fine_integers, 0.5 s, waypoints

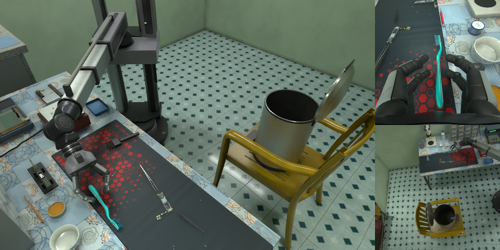R 1049 104 746, 59 50 -64, 65 -76 0, 32, tips 18 -24 147, 18 24 146, -18 24 147, -18 -24 147. Camera 1501 386 1457, -74 1 -68, 1 100 0
104934,10412,74578,-24405,-8977,-11506,3182,1842,-2414,14677,1842,2368,14641,-1842,2368,14689,-1842,-2367,14665

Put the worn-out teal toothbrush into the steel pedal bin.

105128,10522,73804,-24726,-9096,-11017,3199,1842,-2412,14682,1842,2414,14660,-1842,2410,14699,-1842,-2428,14694
